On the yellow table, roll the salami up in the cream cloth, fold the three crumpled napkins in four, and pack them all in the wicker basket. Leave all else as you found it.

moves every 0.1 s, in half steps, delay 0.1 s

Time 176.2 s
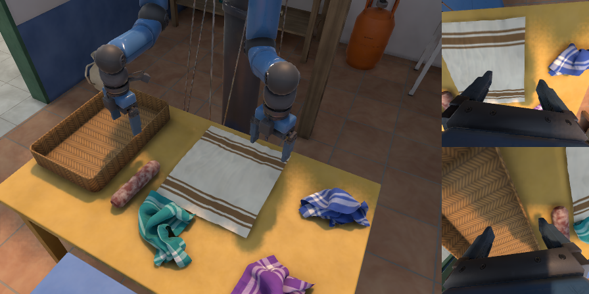C547 R429678441500600500574500433094e446628519 L536667406500600500574500433094e532633483

hold
B499502501
B498509505
B496517511
B494526516
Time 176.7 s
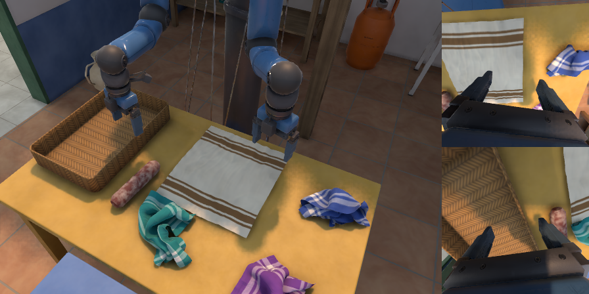C547 R433678439501600500575500434094e449628516 L540667406501600500575499434094e536633481

B493533520
B491538523
B490542526
B489544528
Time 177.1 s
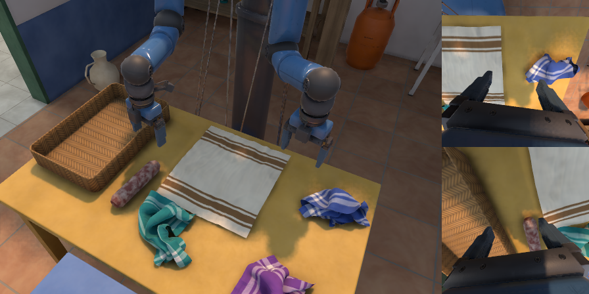C547 R455678425500600500580500440094e465628504 L564668400500600500580500440094e554633475

B489545528
B489544528
B490542526
B491539524
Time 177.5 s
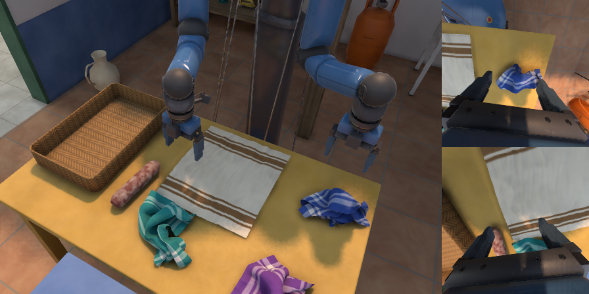C547 R482678412500600500585500447094e485628491 L593668396500600500585500447094e576633470

B492534521
B494527517
B496520513
B497511508
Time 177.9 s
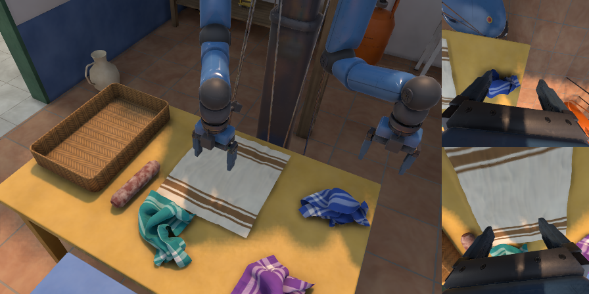C547 R501678404500600500587501451094e499628484 L612668395500600500587500451094e591633468

hold
hold
hold
hold
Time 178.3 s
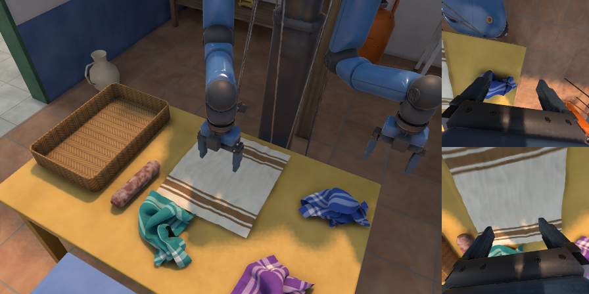C547 R501678404500600500588500452094e500628484 L613667395500600500588500452094e592633468

hold
hold
hold
hold
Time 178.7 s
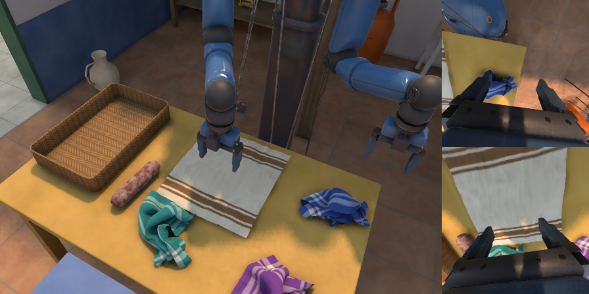C547 R501678404500600500588500452094e500628483 L613668395500600500588500452094e592633468

hold
hold
R478502498500500500496
R453504496500502500492
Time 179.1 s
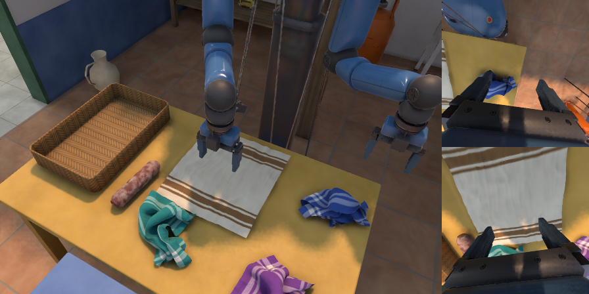C547 R499678404500600500588500452094e499628483 L613667395500600500588500452094e592633468

R433506495
R421508496500502500488
R410510495
R402510495500502500496
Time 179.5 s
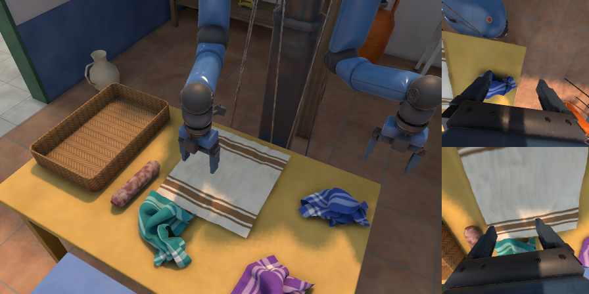C547 R482680403500600500587500450082e494627481 L613668395500600500588500452094e592633468

R398510494
R400510494499502502496
R401510492
R405510493499502502496
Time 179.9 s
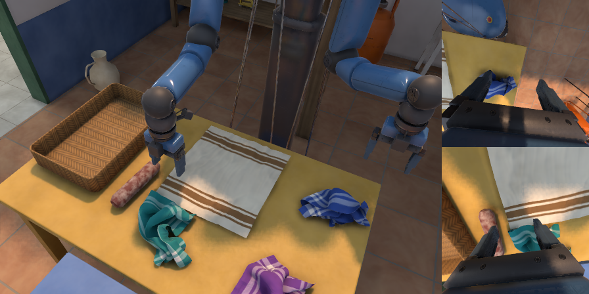C547 R460683401500600500586500449074e486624477 L613668395500600500588500452094e592633468

R411508493499504502500
R421506496500504500496
R436504498
R451504497
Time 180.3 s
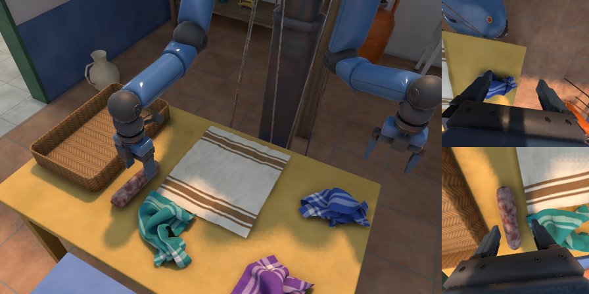C547 R442684400501600500585499447066e478620471 L613668395500600500588500452094e592633468

R473502499
hold
hold
R502500501
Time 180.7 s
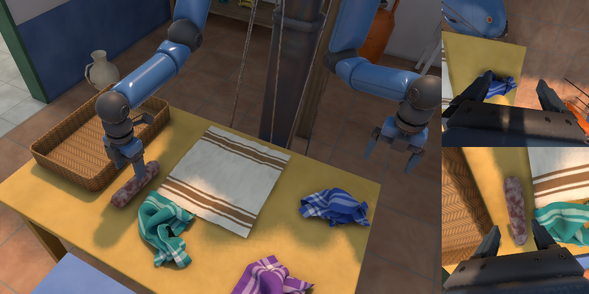C547 R439685400500600500585500447066e476619470 L613668395500600500588500452094e592633468

R500504500
R500520500499502502500
R502538499499502502497
R502552499500502500500
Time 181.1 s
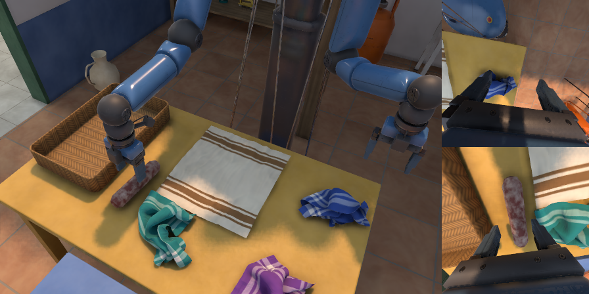C547 R439689400500600500585500447066e476618470 L613668395500600500588500452094e592633468

R502556499
R501552498
R501542498498502501500
R502522499
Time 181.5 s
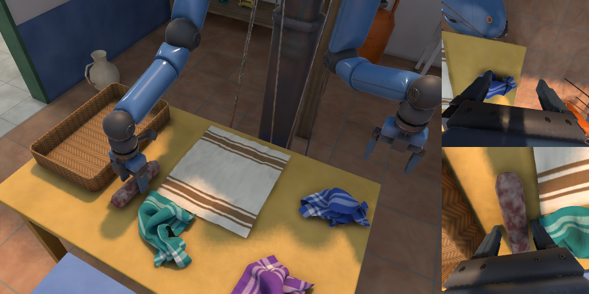C547 R439701400500600500584500446063e475616467 L613668395500600500588500452094e592633468

R502506501500500500500
R500498500
hold
hold
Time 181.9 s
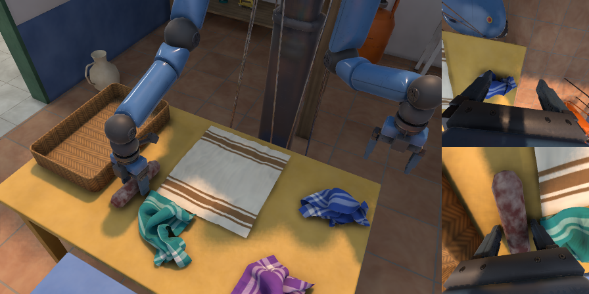C547 R439702399500600500584500445063e474616466 L613668395500600500588500452094e592633468

hold
R500500500500500500496
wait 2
R499500502500500500496
hold
R500500500500500500496
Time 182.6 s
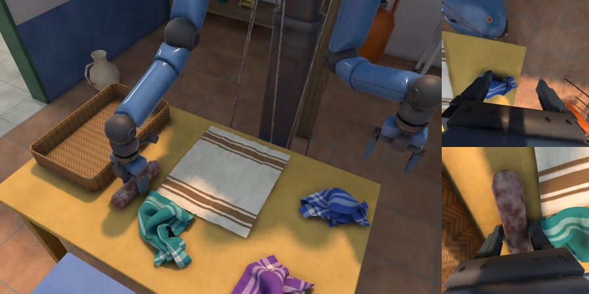C547 R439702400500600500584500445055e474616466 L613668395500600500588500452094e592633468

hold
R502498501500500500496
hold
R500500500500500500496
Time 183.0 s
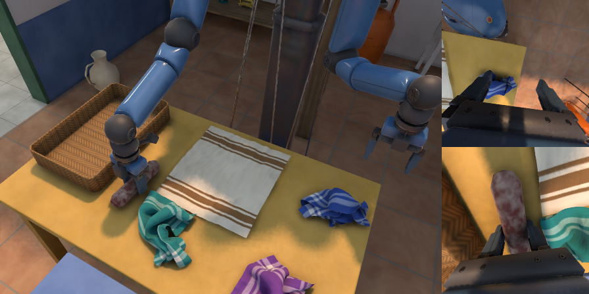C547 R439702400500600500584500445047e475616466 L613668395500600500588500452094e592633468

hold
R498500499500500500496
hold
hold
hold
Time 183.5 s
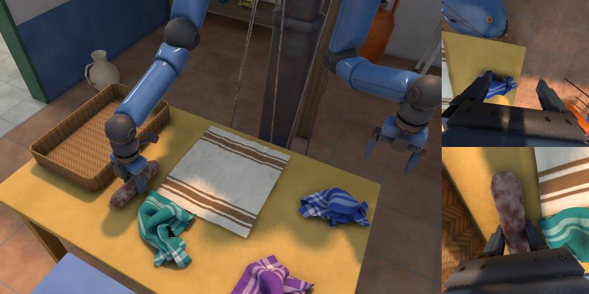C547 R439702399500600500584500445045e474616466 L613668395500600500588500452094e592633468

hold
R506466502500486500500
R513436506500470500500
R521432508500466500500
R527444509500466500500
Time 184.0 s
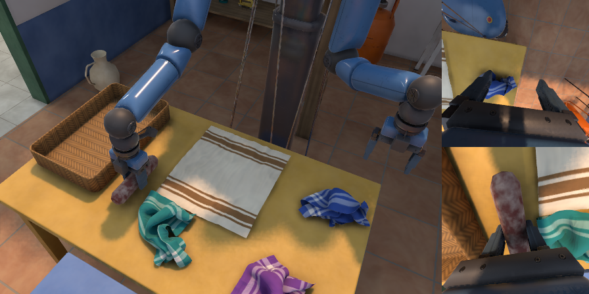C547 R441693400500600500591500458045e478620471 L613668395500600500588500452094e592633468

R534462511500466500500
R542478515500466500500
R551486518500466500500
R558488522500466500500
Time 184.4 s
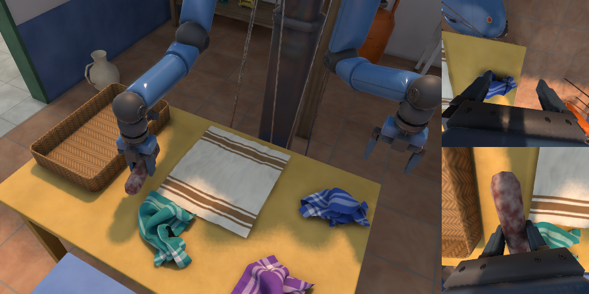C547 R449686403500600499599500483045e483624477 L613668395500600500588500452094e592633468

R566490526500466500500
R571490527502466501500
R571492527502468501500
R569494527500468500500
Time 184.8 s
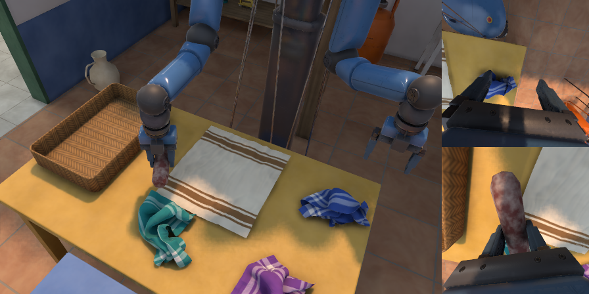C547 R464684409499600500600501510045e491628486 L613668395500600500588500452094e592633468

R568496526501466498500
R566498524501466498500
R564500523500466500500
R564502525500466500500
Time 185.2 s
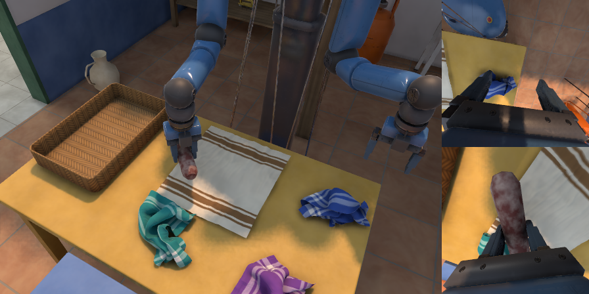C547 R479684414499600500594501535045e496631494 L613668395500600500588500452094e592633468

R566504526501466498500
R566506526501468498500
R566508526500468500500
R564510523500466500500
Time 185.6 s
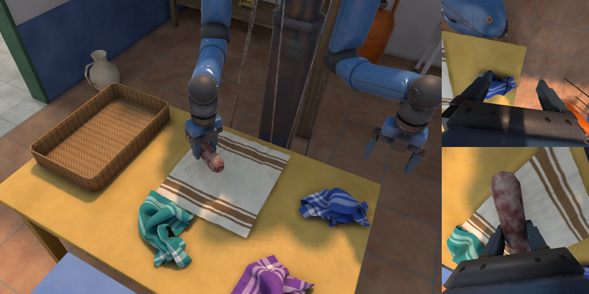C547 R494685420500600500582500558045e499632500 L613668395500600500588500452094e592633468

R560514522500466500500
R554516523500466500500
R547518519500466500500
R539524517501468498500
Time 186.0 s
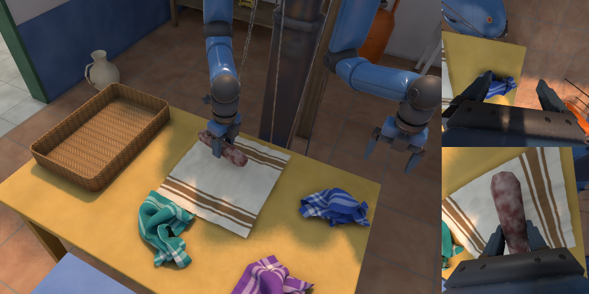C547 R507689425499600499563501577045e500633505 L613668395500600500588500452094e592633468

R529544514501474498500
R522556510500480500500
R511536505
R504510501500498500500
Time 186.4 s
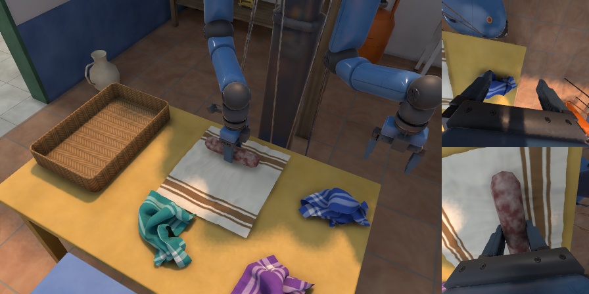C547 R513699427500600500548500588045e500633506 L613668395500600500588500452094e592633468

hold
hold
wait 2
R501504496
R502508492500498500500
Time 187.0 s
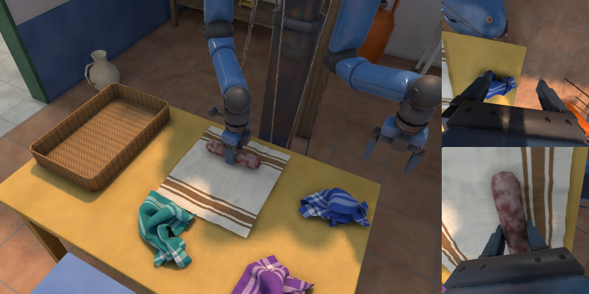C547 R513700427500600500548500588045e500633505 L613668395500600500588500452094e592633468

R502506494
hold
hold
hold
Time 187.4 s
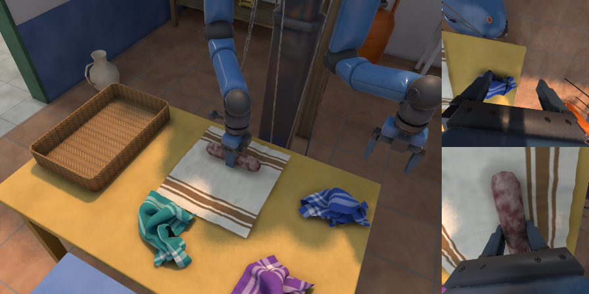C547 R513701426500600500547500588045e501633505 L613668395500600500588500452094e592633468

R499498502500500500519
hold
hold
hold
hold
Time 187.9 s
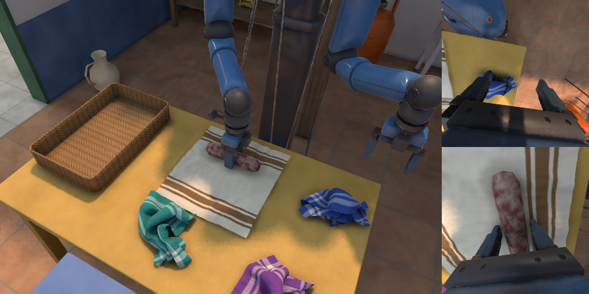C547 R513701426500600500547500588064e501633505 L613668395500600500588500452094e592633468

hold
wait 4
R500484500 L480502499500516500494
R499468502500502500500 L455508496500530500488
R499456502 L439512496500534500500
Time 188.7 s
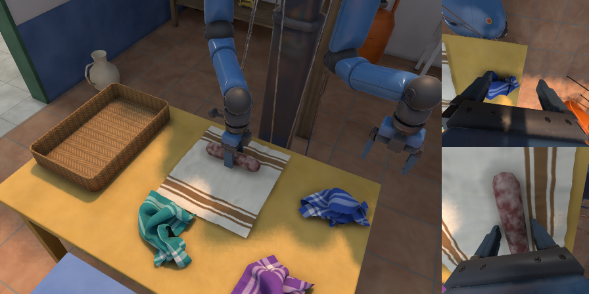C547 R513697426500600500548500588064e501633505 L608668394500600500582500442094e592633469

R497452503 L430514498500536500482
R497456503 L429514502500536500500
R497466503501500498497 L431514509499534502495
R497482505 L440516517499536502500
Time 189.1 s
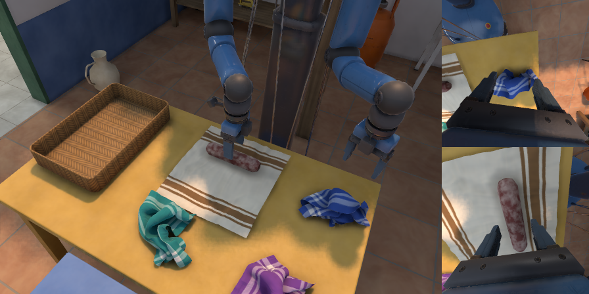C547 R513688427500600500548500588064e500633506 L593672395500600500563500422071e594633472

R495494511 L448516524499536502494
R492498521 L452516527499534502500
R488500530500500500496 L451516528500534500495
R484500537 L451516530500536500500
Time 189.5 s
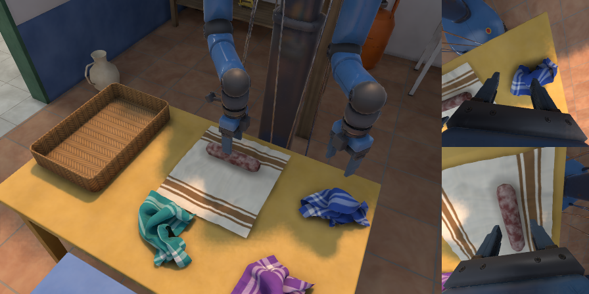C547 R511687431501600500548500588057e500633511 L582675401501600500540500408060e597632478

R483500541500500500496 L453518531499536502494
R482500543 L453520529499534502500
R482500543499500502496 L451520528500534500495
R485500540 L451520530502536501500
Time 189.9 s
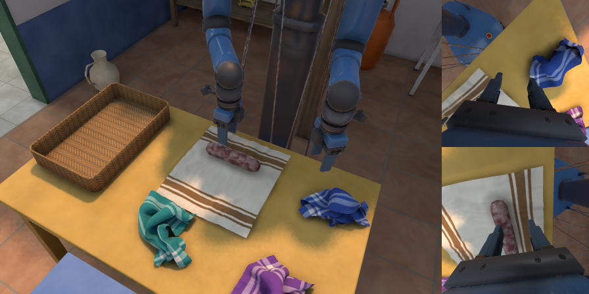C547 R507687441500600500548500588049e498633520 L571680407501600500513499401049e601631480

R486500538502500501496 L450522532502536501496
R487504534 L449526536499532502500
R490508530500500500496 L448528540499532502497
R492516529 L448532548500530500500
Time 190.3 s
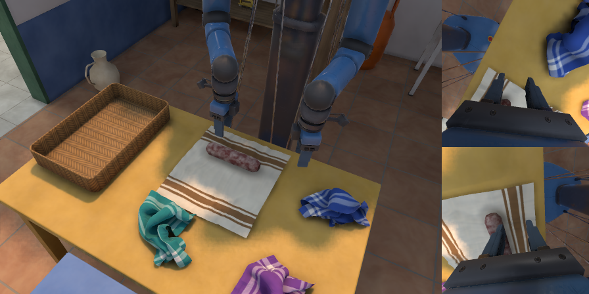C547 R504688448500600500548500588041e498632528 L559686415500600500487500401042e607630479

R492524529500500500497 L448536557500530500497
R493530525 L451538561501530502500
R494532523 L455538561501530502497
R495526519 L464532550502530501500
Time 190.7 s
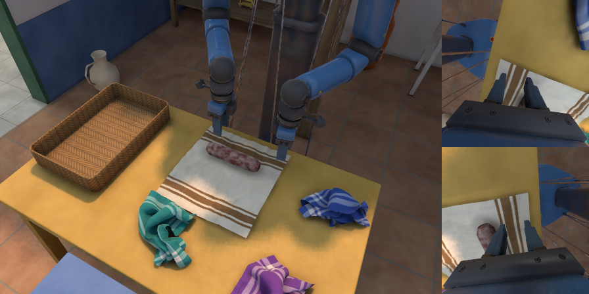C547 R503695454500600500548500588038e498631534 L548694428501600500464500407036e612630476

R498520516 L471524538502528501500
R498512508 L482512520499516502500
R499504504500500500497
hold
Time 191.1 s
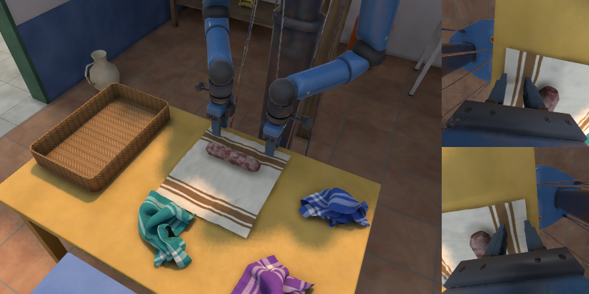C547 R502698456500600500548500588038e498630536 L544697433500600499452500412036e613630473

hold
hold
hold
hold
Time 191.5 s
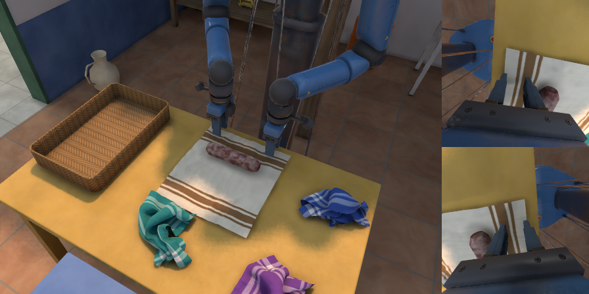C547 R502697456500600500548500588035e498630536 L544697433500600500452500412036e613630473

hold
R502508499 L502510501
R503518497 L502518499
R503520497 L503520497502500501500
R502518499 L503520497
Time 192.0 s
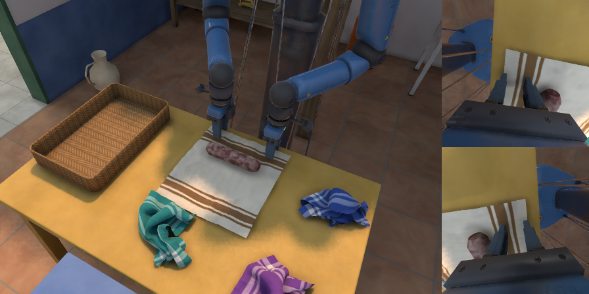C547 R503701456500600500548500588035e498631535 L545700433500600500452500412036e613630473

R502510499 L502512499
hold
hold
hold
R500500500 L500502500
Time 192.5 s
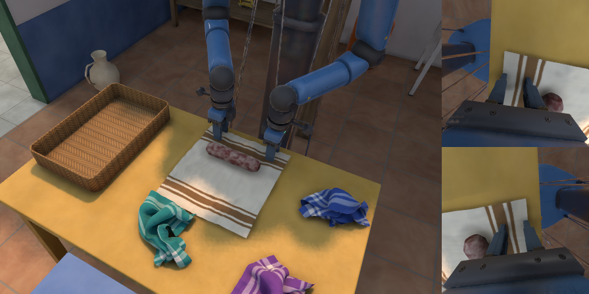C547 R503702456500600500548500588035e498631535 L545702433500600501452500412036e613630474

R500504500 L500504500
R500506500 L500504500
R500504500 L500504500
R500504500 L500504500
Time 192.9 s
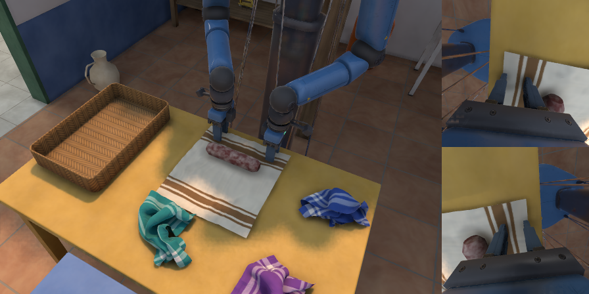C547 R503703456500600500548500588035e498631534 L545703433500600501452500412036e613630473

L500504500
L500504500
R500502500
hold
hold
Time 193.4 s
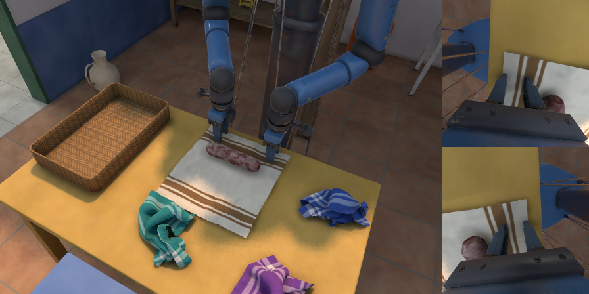C547 R503703456500600500548500588035e498631534 L545703433500600500452500412036e612630473

hold
R500504500
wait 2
R498504499500500500494 L500504500500500500492
R499504498 L499504498
R497504495500500500490 L497504495500500500490
R495504495 L497504495500500500490
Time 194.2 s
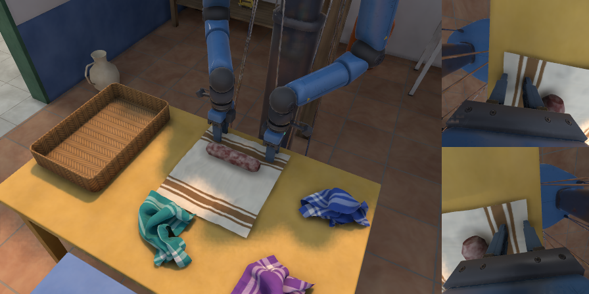C547 R503703455500600500548500588035e498631534 L545703432500600500452500412026e612631473

R495504495500500500490 L497504495500500500490
R497504495500500500490 L497504495
R497504495499500502490 L498504493500500500494
R497504495499500502496 L498504493
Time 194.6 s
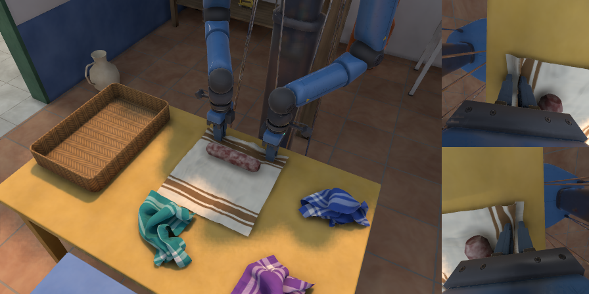C547 R502703454500600500548500588015e498631533 L544703431500600500452500412011e611631473

R497504495500500500492 L497506495500500500496
R495504495 L498504493
R495504495 L498504493
R496504493500500500495 L496506493
